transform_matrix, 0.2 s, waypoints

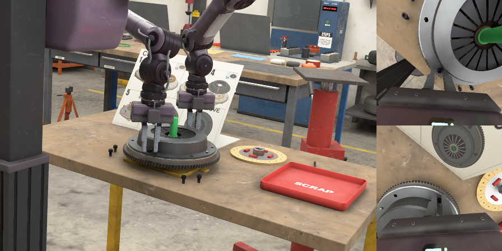R 532 -90 872, 0 0 -100, 67 -74 0, 12. L 291 -102 872, 0 0 -100, 67 -74 0, 20. Base. Camera -871 -909 1296, 83 50 -24, 53 -84 9
right matrix: 0.744 0.668 0.001 0.532 0.668 -0.744 -0.001 -0.090 0.000 0.002 -1.000 0.872; gripper: 0.012
left matrix: 0.741 0.671 0.003 0.291 0.671 -0.741 0.000 -0.102 0.002 0.002 -1.000 0.872; gripper: 0.020
base: 0.000 0.000 0.000

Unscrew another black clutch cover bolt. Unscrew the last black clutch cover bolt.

right matrix: 0.820 0.572 0.000 0.533 0.572 -0.820 -0.001 -0.092 -0.001 0.000 -1.000 0.871; gripper: 0.027
left matrix: 0.823 0.569 0.002 0.290 0.569 -0.823 0.000 -0.101 0.002 0.001 -1.000 0.871; gripper: 0.027
